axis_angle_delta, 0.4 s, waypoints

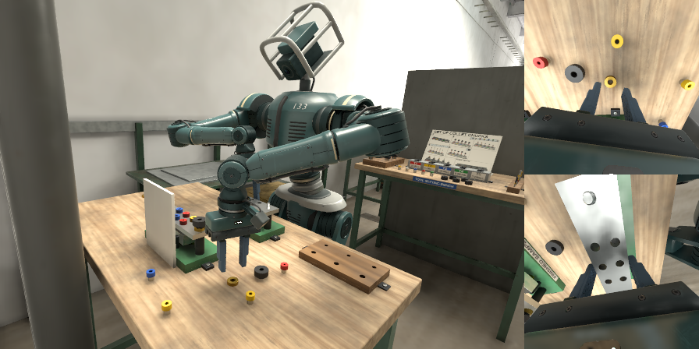R 269 -2 92, 0 17 -99, -100 0 0, 57. L 502 213 54, 0 0 -100, 97 -26 0, 38. Base. Camera 854 651 402, -68 -69 -25, -72 69 5

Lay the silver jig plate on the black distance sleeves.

right position: 0.0 0.0 -0.2; rotation: -0.39 -0.53 0.75 0.2; gripper: 7.3
left position: 0.1 0.0 0.0; rotation: 0.63 0.77 0.06 0.3
base: -0.1 0.0 0.0
